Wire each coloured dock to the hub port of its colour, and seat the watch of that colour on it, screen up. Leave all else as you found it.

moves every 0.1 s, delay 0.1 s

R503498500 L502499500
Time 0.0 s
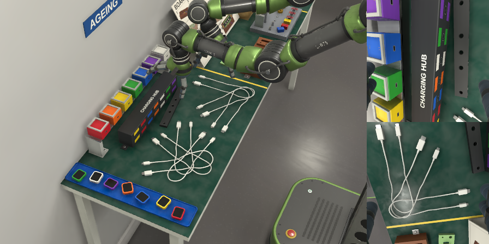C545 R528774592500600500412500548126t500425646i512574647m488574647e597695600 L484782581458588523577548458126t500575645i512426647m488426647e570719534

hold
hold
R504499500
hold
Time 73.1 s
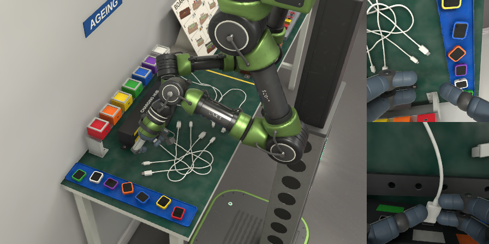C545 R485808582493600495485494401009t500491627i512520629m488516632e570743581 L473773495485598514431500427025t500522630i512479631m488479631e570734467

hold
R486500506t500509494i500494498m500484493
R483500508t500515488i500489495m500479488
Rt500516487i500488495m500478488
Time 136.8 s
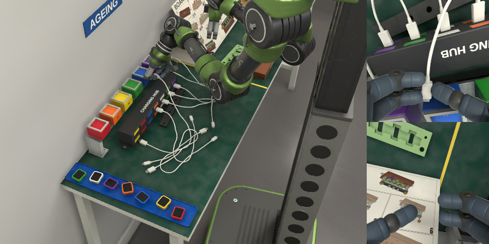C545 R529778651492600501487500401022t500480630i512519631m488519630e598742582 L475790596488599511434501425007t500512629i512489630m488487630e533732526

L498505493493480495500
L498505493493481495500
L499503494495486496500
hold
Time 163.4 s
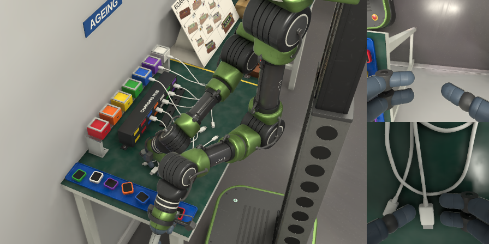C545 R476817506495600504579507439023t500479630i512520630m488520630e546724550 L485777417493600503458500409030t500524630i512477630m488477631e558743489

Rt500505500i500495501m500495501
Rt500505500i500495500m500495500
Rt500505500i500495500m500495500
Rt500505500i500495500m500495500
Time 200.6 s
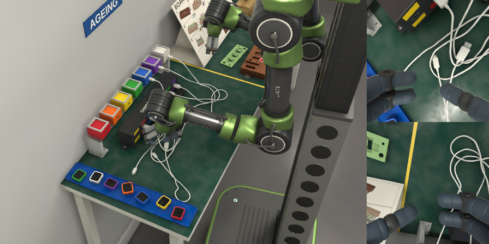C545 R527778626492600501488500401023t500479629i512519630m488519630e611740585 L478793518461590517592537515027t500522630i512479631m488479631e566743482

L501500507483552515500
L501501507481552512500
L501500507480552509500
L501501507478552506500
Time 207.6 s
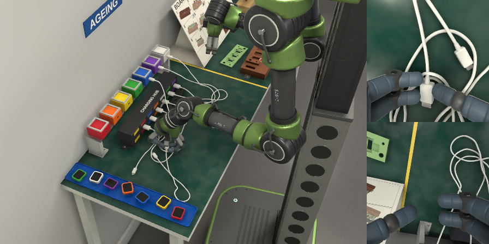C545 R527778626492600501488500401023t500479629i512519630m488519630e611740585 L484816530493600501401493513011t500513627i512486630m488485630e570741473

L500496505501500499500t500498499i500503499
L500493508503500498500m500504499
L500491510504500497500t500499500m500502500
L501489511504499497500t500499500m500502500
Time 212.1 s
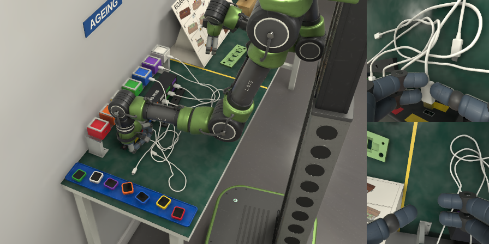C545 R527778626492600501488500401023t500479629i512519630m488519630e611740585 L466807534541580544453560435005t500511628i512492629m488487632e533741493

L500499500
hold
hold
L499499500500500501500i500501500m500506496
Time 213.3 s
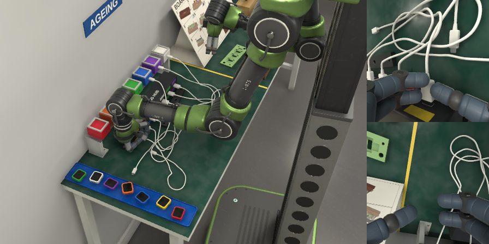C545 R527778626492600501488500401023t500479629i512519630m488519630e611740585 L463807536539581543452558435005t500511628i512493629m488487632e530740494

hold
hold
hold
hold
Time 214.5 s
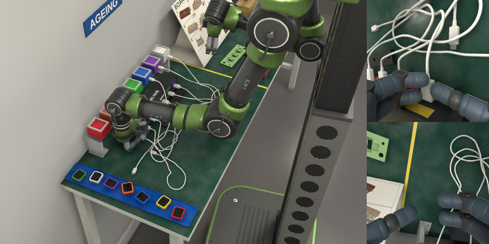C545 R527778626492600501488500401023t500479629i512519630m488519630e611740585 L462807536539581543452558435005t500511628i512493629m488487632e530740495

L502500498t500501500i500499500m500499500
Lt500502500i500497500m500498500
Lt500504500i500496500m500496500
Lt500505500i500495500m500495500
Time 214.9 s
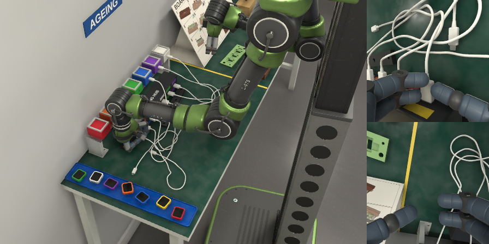C545 R527778626492600501488500401023t500479629i512519630m488519630e611740585 L463807536539581543452558435007t500512628i512491629m488485632e530740494

Lt500506501i500492501m500496500
Li500493501m500498499
hold
L501499500498499502500i500497501
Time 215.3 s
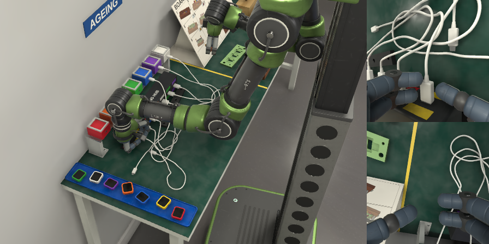C545 R527778626492600501488500401023t500479629i512519630m488519630e611740585 L463807536539581543452558435019t500518629i512484630m488481631e530740494

L501499500494497505500t500501500
L502500500491496509500
L502500500488495511500
L503501501487495511500
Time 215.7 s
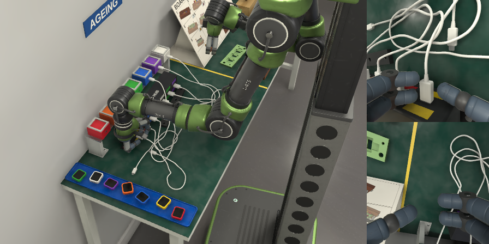C545 R527778626492600501488500401023t500479629i512519630m488519630e611740585 L463808536533586539450551429021t500519629i512482631m488481631e534741494

L502500501487494511500
L502501501487494511500
L502501501488494511500
L502501501488495511500
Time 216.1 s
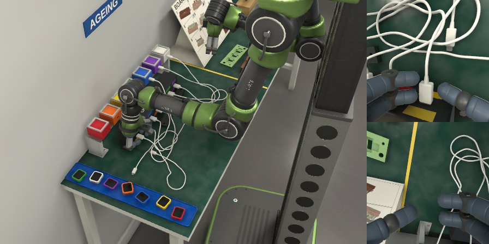C545 R527778626492600501488500401023t500479629i512519630m488519630e611740585 L463808536517595525450530419021t500520629i512482631m488481631e538742495

L502500501488495511500
L502501501487495511500
L502501501487494511500
L502501501487494511500
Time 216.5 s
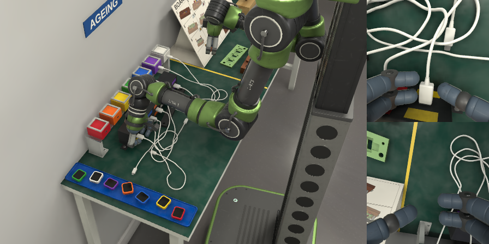C545 R527778626492600501488500401023t500479629i512519630m488519630e611740585 L463809536505599514452514413021t500520629i512482631m488481631e540742496

L502501501487494511500
L501501501490496509500
L501501500494497506500
L501502500497499503500
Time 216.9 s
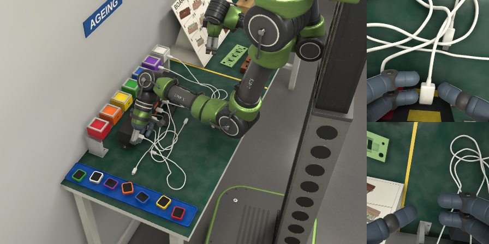C545 R527778626492600501488500401023t500479629i512519630m488519630e611740585 L463809536493600501457497410020t500520629i512482631m488483630e540742497

Lt500495500i500505500m500503501
Lm500503501
Li500505500m500499501
Lt500501500i500505500m500497501
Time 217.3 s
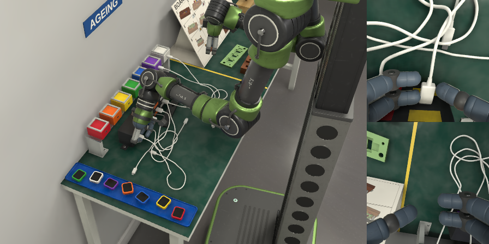C545 R527778626492600501488500401023t500479629i512519630m488519630e611740585 L463809536491600499458495409014t500516630i512486631m488486630e541742497

Li500505500
Li500505500
Li500505500
Li500505500
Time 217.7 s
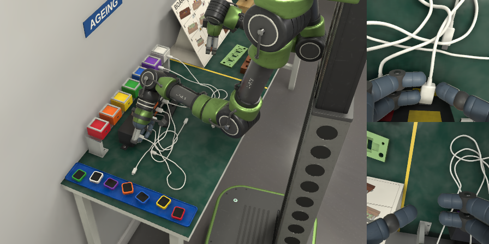C545 R527778626492600501488500401023t500479629i512519630m488519630e611740585 L463809536491600499458495409013t500518630i512490631m488485630e541742498

Lt500499500i500501500m500499501
Lt500491495i500505496m500505498
Lt500484490i500511492m500510495
Lt500480485i500515489m500514492
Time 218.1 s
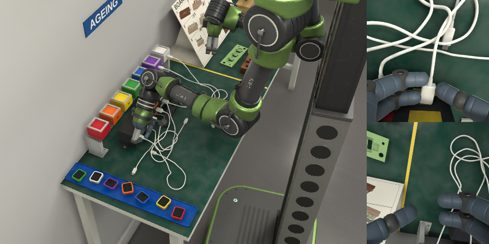C545 R527778626492600501488500401023t500479629i512519630m488519630e611740585 L463809536491600499458495409009t500515628i512493630m488486629e541742498

L500501500498500498500m500515492
L499500501497501494500t500482487i500514491
L498500503496501493500
L495500504
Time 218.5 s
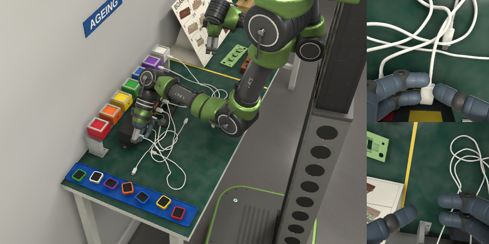C545 R527777626492600501488500401023t500479629i512519630m488519630e611740585 L463809536496600497457496410007t500514627i512493629m488486629e538741499

L493500505
L490501505
L488501506
L485501508
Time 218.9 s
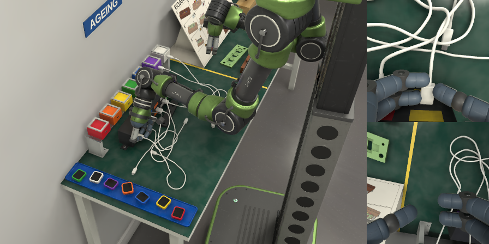C545 R528777625492600501488500401023t500479629i512519630m488519630e611740585 L463809536498600496456496410007t500514627i512493629m488486629e537741500

L485501508
L485500508
hold
hold
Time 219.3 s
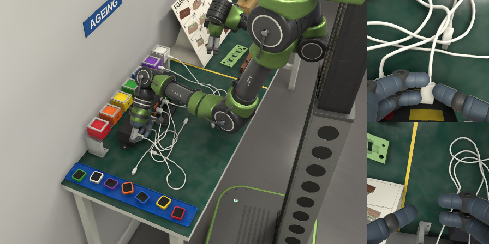C545 R528777625492600501488500401023t500479629i512519630m488519630e611740585 L462809536498600496456496410006t500513627i512493630m488487629e536740501

hold
Lt500485490
hold
L491501505
L498501501t500486492
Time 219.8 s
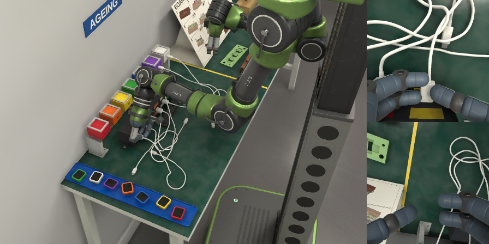C545 R528777625492600501488500401023t500479629i512519630m488519630e611740585 L462809536498600495456495410004t500511624i512493630m488487630e536740501

L501501499t500488494i500512492m500513493
Lt500497499i500502496m500505496
L501501499t500506504i500492500m500497500
Lt500509505i500488500m500494500
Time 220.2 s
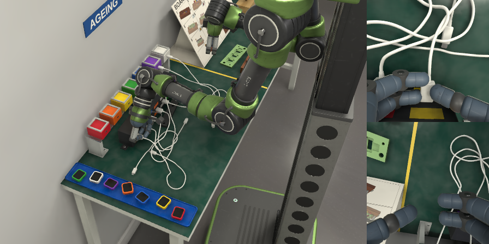C545 R527778626492600501487500401023t500479629i512519630m488519630e611740585 L462808536497600496456495410005t500511624i512492630m488486630e537741500

Lt500511506i500487501m500494501
Lt500510504i500488500m500494501
Lt500504501i500496500m500493502
Lt500500499i500499500
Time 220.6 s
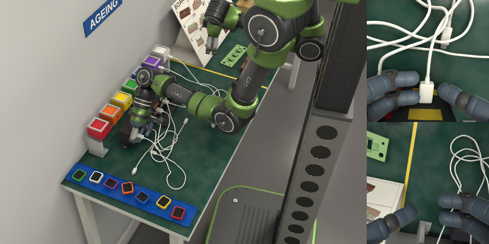C545 R527778626492600501488500401023t500479629i512519630m488519630e611740585 L462809536497600496457495410024t500522630i512480630m488484629e537741500

L502498501m500497502
L505486499t500495498i500502500m500501500
L510473495t500491495i500506497m500505498
L519461485499500500500t500487493i500509496m500510496
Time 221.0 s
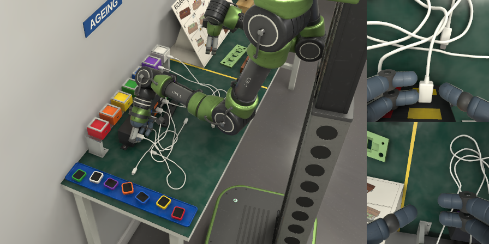C545 R527778626492600501488500401023t500479629i512519630m488519630e611740585 L463806536497600496457495410021t500519629i512480630m488483630e539741499

L526460476i500509496
L529472468499500500500t500505504i500498502m500496502
L526490466
L518512475498499499500
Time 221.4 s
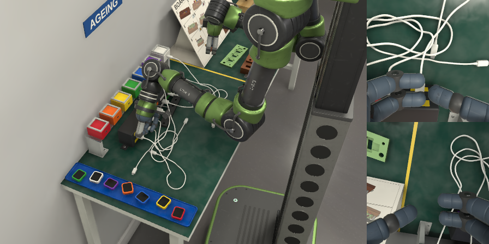C545 R527778626492600501488500401023t500479629i512519630m488519630e611740585 L471795528497600495457494410008t500512626i512487628m488489628e548743491

L510524486
L504522496
L501513499
hold
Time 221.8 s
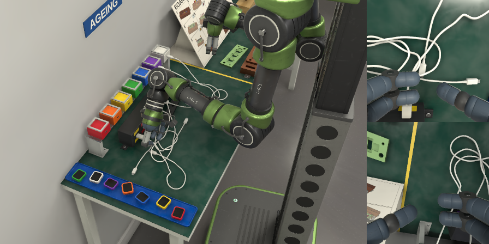C545 R527778626492600501488500401023t500479629i512519630m488519630e611740585 L474802523498600493457493410019t500519629i512483630m488483630e550743489

hold
hold
L504481498501502501500
L509466495501505501500t500497499i500501500m500502500
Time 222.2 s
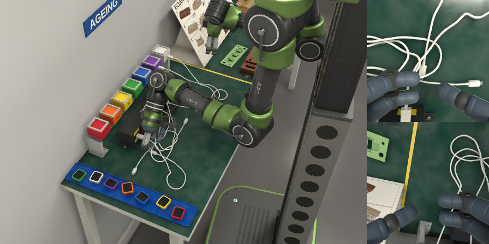C545 R527778626492600501488500401023t500479629i512519630m488519630e611740585 L474802523498600493457493410019t500519629i512483630m488483630e550743489

L526469485501508500500t500500501i500499500m500499500
L544488476501509500500t500498499i500501500m500501500
L549514473501509500500t500500501i500501501m500500501
L542533477501509500500
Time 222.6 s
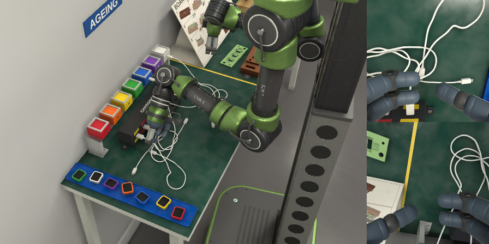C545 R527778626492600501488500401023t500479629i512519630m488519630e611740585 L485795517497600495449494414017t500517629i512483630m488484630e562743480

L526543485501507500500
L513543493
L504530498500502500500
L501516499500501500500
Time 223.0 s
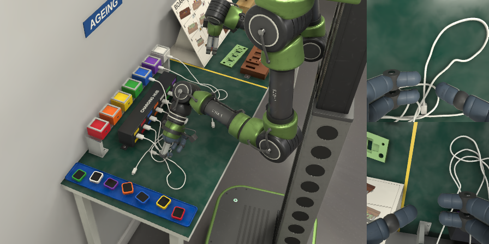C545 R528777626492600501488500401023t500479629i512519630m488519630e611740585 L491807514496600496444495418017t500517630i512484631m488484631e567742474

hold
hold
hold
hold
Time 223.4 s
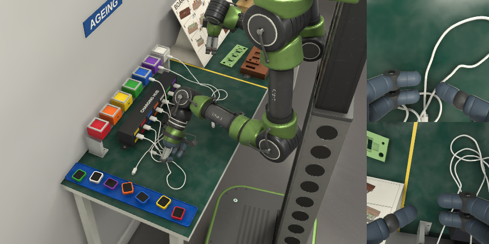C545 R527778626492600501488500401023t500479629i512519630m488519630e611740585 L491810514496600496443495418017t500517630i512484631m488484631e568742474

L502503499500504500500
L503507498500509500500
L503510497500512500500
L503511497500512500500
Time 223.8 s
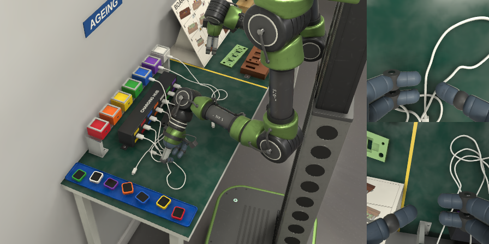C545 R527778626492600501488500401023t500479629i512519630m488519630e611740585 L492811513496600496438495421017t500517630i512484631m488484631e569742473

L503512498500509500500
L502513499
L501512499
L500509500
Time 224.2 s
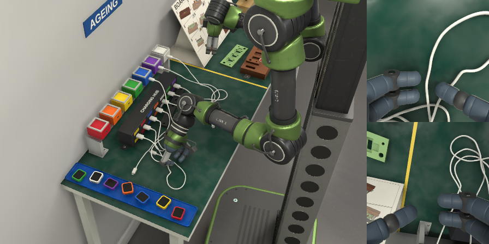C545 R527778626492600501488500401023t500479629i512519630m488519630e611740585 L492815513496600496431495428017t500517630i512484631m488484631e570741472

hold
hold
L501501500t500495500i500505500m500505500
hold
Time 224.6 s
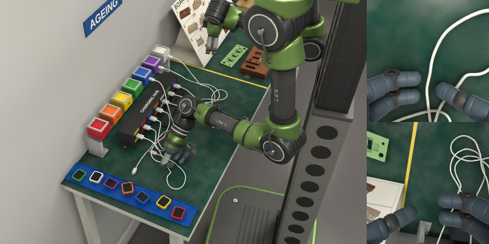C545 R527778626492600501488500401023t500479629i512519630m488519630e611740585 L492817513496600496431495428016t500517630i512484631m488484631e570741472

Lt500494500i500505500m500505500
Lt500495500i500505500m500506500
Lt500495500i500505500m500505500
Lt500495500i500505500m500506500
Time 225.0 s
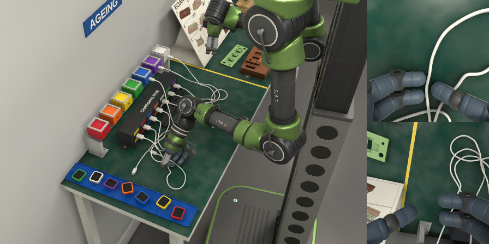C545 R527778626492600501488500401023t500479629i512519630m488519630e611740585 L492817513496600496431495428003t500511630i512491631m488491631e570741472

Lt500495500i500505500m500506500
Lt500495500i500505500m500506500
Lt500495500i500506500m500506500
Lt500494499i500506499m500505499
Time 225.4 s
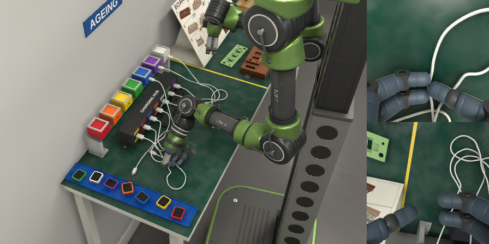C545 R527778626492600501488500401023t500479629i512519630m488519630e611740585 L492816513496600496431494428000t500508631i512496632m488496632e570741472

Lt500498498i500502498m500503498
Lt500495497i500503497m500504497
Lt500493496i500505497m500506496
L504501499500498499500t500492496i500505497m500506496
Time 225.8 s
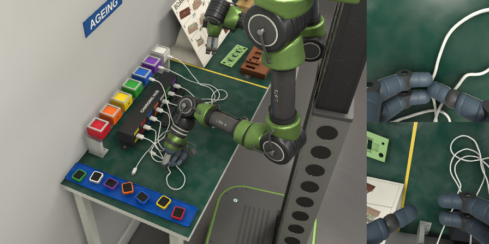C545 R527778626492600501488500401023t500479629i512519630m488519630e611740585 L492817513496600496431494428000t500508630i512496631m488497632e570741472

L509500496501495499500
L514499493501492499500
L518497491501491499500
L518493492501491499500
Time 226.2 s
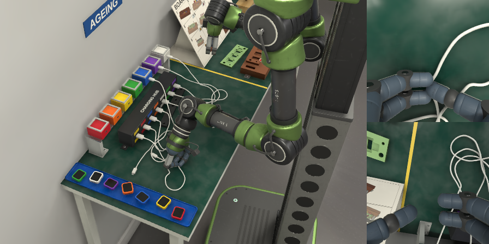C545 R527778626492600501488500401023t500479629i512519630m488519630e611740585 L496816511497600497436496423000t500507630i512497631m488497631e571741471

L519489493501491499500
L519488494501491499500
L520489494501492499500
L521492494501492499500
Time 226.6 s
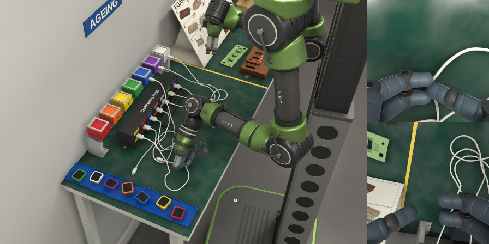C545 R527778626492600501488500401023t500479629i512519630m488519630e611740585 L502813509498600498444497417000t500507630i512497631m488497631e574740467

L521495494502493499500
L523497493502493499500
L523498493502494499500
L520499494501495499500
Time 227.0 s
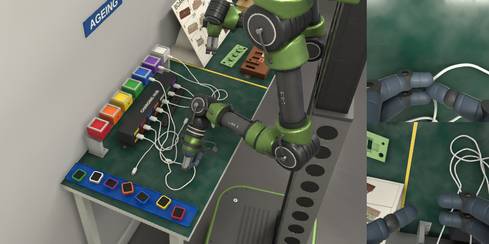C545 R527778626492600501488500401023t500479629i512519630m488519630e611740585 L509812507499600500451500413000t500507630i512497631m488497631e578738462

hold
L506500498
L502500500
hold
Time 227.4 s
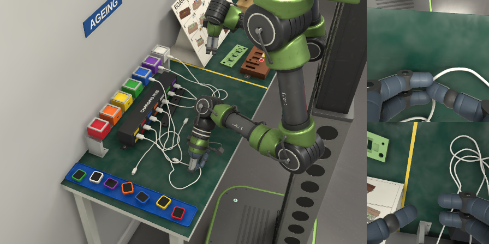C545 R527778626492600501488500401023t500479629i512519630m488519630e611740585 L512811506500600500454500411000t500507630i512497631m488497631e579737460

hold
hold
L501488501500503500500
L501477501500506500500
L502474503500510500500
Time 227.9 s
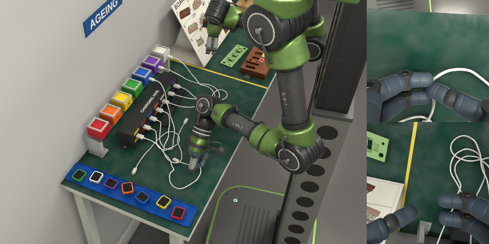C545 R527778626492600501488500401023t500479629i512519630m488519630e611740585 L512807506500600500450500413000t500507630i512497631m488497631e579737460

L503481504500513500500
L506490508500518500500
L507497511500522500500
L509500514500526500500
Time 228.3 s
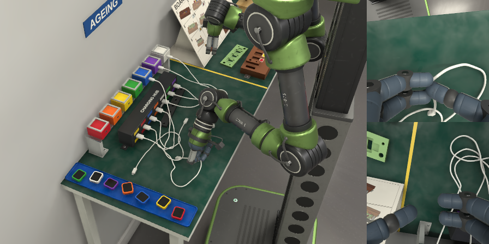C545 R527778626492600501488500401023t500479629i512519630m488519630e611740585 L514804508500600500436500423000t500507630i512497631m488497631e579735456

L510502516500527500500
L511503515500526500500
L510503513500522500500
L509504508501515500500
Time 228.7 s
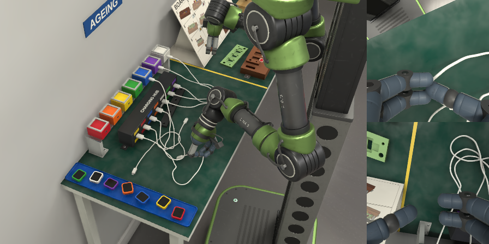C545 R527778626492600501488500401023t500479629i512519630m488519630e611740585 L517805514500600500415500448000t500506630i512497631m488497631e576734451

L507506504501509500500
L506509500
L506512498
L507516496
